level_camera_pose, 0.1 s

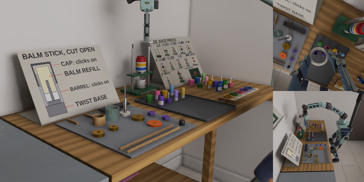R 48 131 1429, 1 100 -3, 4 3 100, 55. Base. Camera 441, 0 26 97, 100 -1 0
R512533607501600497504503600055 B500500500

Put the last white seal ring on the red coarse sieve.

R512533607501600497504503600047 B499481501
